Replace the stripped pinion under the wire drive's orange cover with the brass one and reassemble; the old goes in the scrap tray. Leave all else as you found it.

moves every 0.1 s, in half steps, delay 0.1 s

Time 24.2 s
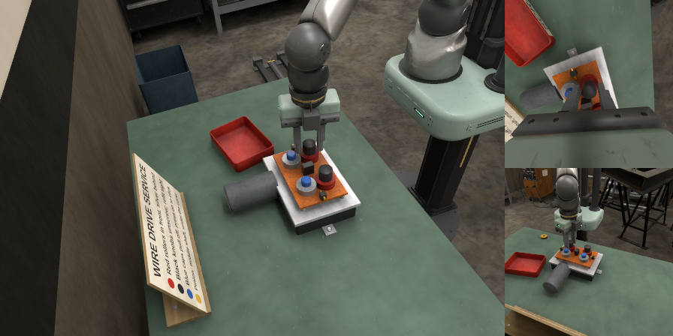C545 R515639395500600500600500497026e572533447

hold
R499500502500478500500
R499500502500432500500
R499498502502398501500
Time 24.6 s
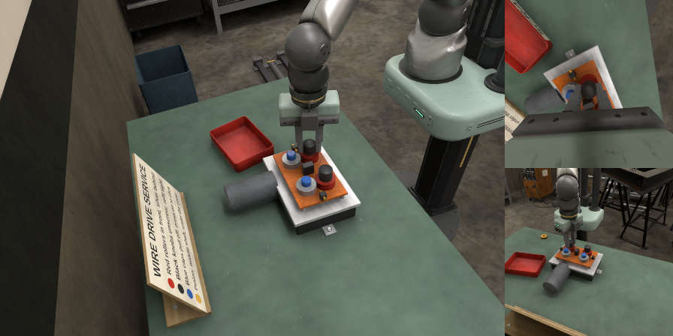C545 R515639395500600500600500498026e572533447

R499498502500386500500e479500524
R499498502500384500500
R499498502500384500500
R499498502500384500500
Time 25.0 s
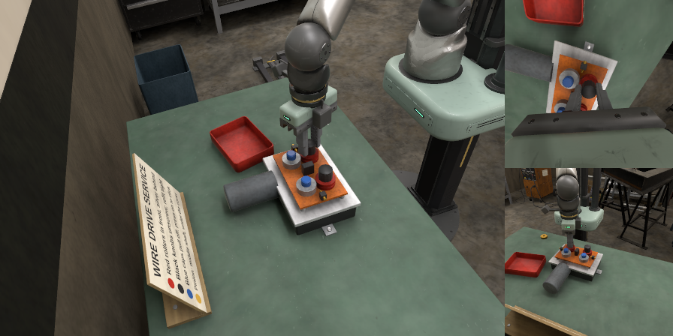C545 R515639395500600500570500571026e568533452

R499498502500384500500
R497498501500384500500
R498498499500386500500
R498498499500386500500
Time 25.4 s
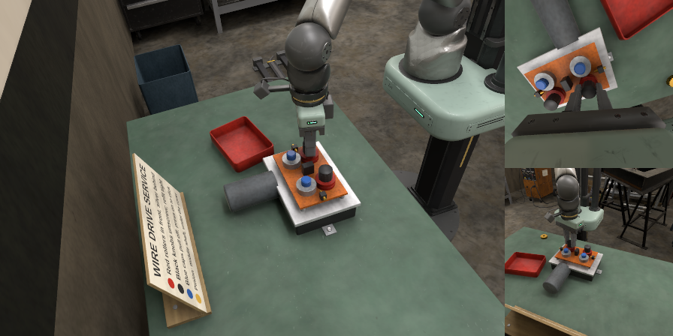C545 R515639395500600500490500599026e564533456

R498498499500384500500e475508527
R498496499498384499500
R498496499498384499500
R498496499500384500500
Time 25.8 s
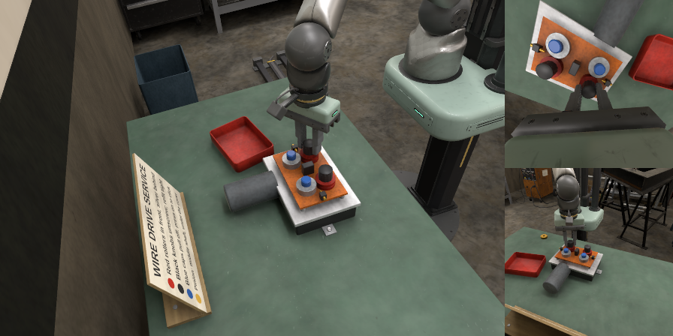C545 R515639395500600500417500556026e559535461

R498496499500384500500
R498496499498386499500
R500496500498386499500
R501496498500384500500e467518528
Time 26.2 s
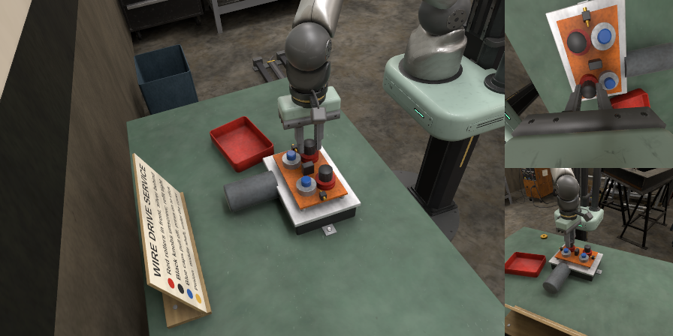C545 R515639395500600500404500472026e553537465

R501496498500384500500
R501496498498386499500
R500496500500384500500
R500494500500384500500
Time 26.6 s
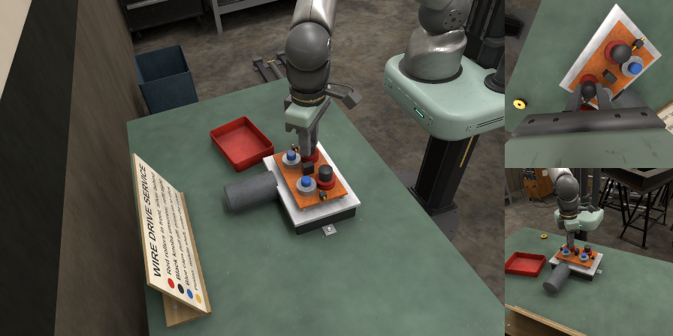C545 R515639395500600500459500409026e546542471

R502496501500386500500
R502502501500408500500
R500502500501452498500
hold
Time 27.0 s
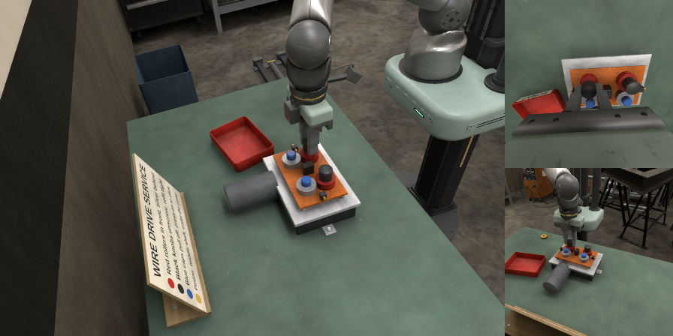C545 R515638395500600500538500408026e540547476

hold
R500488500
R503480499500506500500
R504480501500538500500e516486501
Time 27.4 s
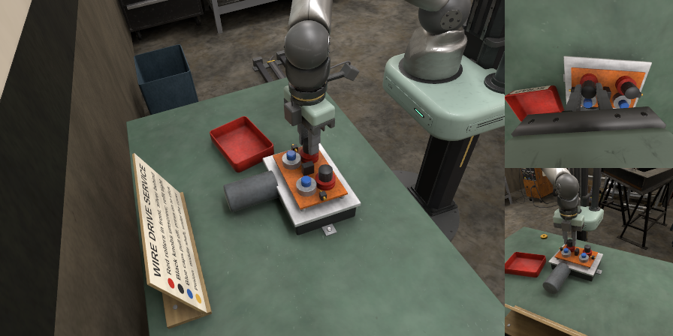C545 R515637395500600501544500410026e540547476

R506486502500572500500e525478495
R512494503500590500500
R517498504500596500500
R520500506500598500500
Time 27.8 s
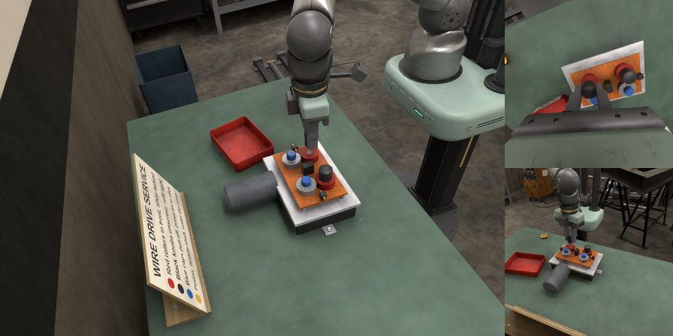C545 R517634396500600500499500400026e545542475

R522504507500600500500
R524506507502600501500
R526510508500600500500
R528514509500602500500
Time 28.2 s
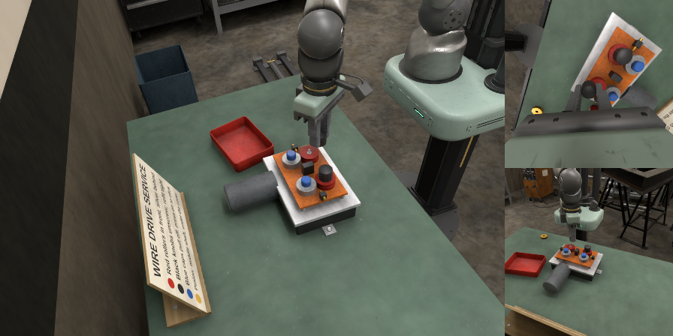C545 R521635397500600500431500428026e555535471

R528518509500602500500
R529522507500602500500
R528524509501602498500e523490484
R525528510501600498500
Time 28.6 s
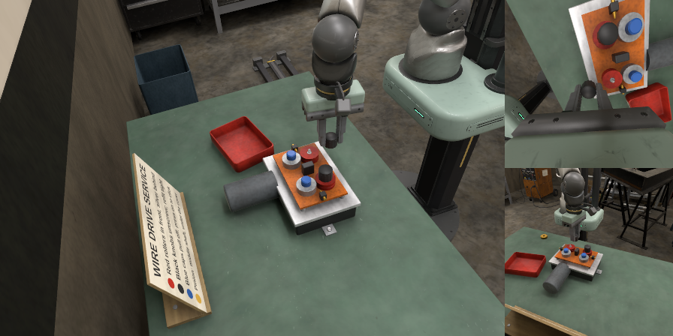C545 R528639399500600500400500497026e563531466

R522534507500600500500
R519538503500602500500
R517544504500600500500
R512550503500588500500
